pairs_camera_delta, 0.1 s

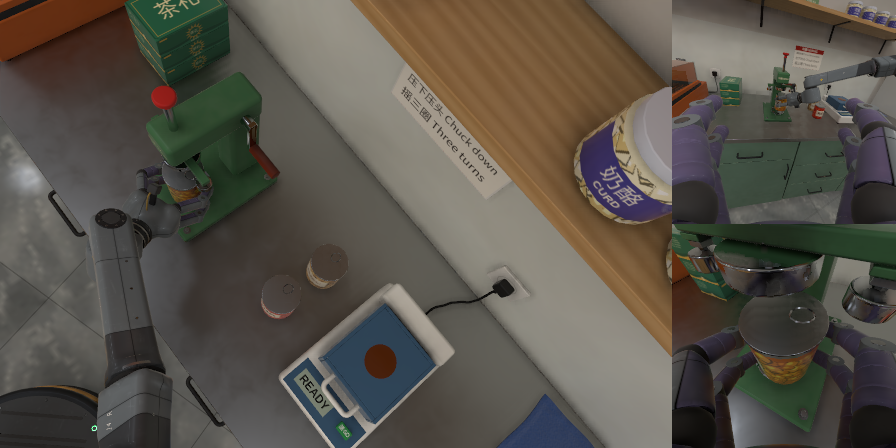R -338 -93 1053, 24 -59 77, 91 41 3, 75, tips 22 -46 176, 22 48 176, -22 47 175, -22 -45 176. L -842 62 658, 86 -37 35, 48 82 -32, 151, tips 22 88 176, 22 -88 176, -22 -88 176, -22 88 176. Camera 1150, 17 -30 -94

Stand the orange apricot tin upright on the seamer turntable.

R: position x=+0 y=-13 z=+12 rotation rx=+0.4 ry=-0.2 rz=+0.1 grip=-15 thumb thumb_x=+0 thumb_y=+23 thumb_z=-5 index index_x=+0 index_y=-32 index_z=-6 middle middle_x=+0 middle_y=-34 middle_z=-8 ring ring_x=+0 ring_y=+33 ring_z=-8 | L: position x=+0 y=+1 z=-1 rotation rx=+0.0 ry=+0.1 rz=+0.1
